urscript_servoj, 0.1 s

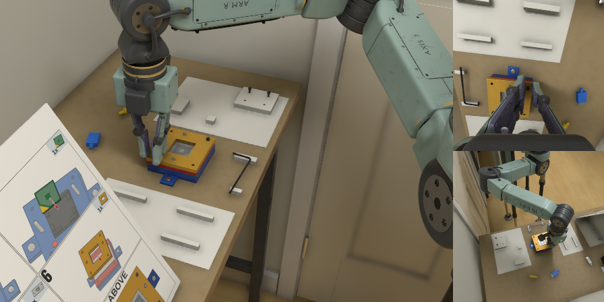R joints 76 107 -83 105 -72 92 127, 670 -178 47, 0 0 -100, 99 -13 0, 13. Torso joints 546. Base. Camera 494 461 594, 6 -76 -64, -99 -10 3
servoj([1.3340, 1.8615, -1.4534, 1.8304, -1.2633, 1.6061, 2.2200])
rq_move(227)
set_torso([0.546])
set_base([0.000, 0.000, 0.0000])

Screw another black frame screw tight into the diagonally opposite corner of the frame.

servoj([1.3342, 1.8136, -1.4167, 1.8359, -1.2983, 1.6505, 1.6904])
set_base([0.000, 0.000, -0.0001])
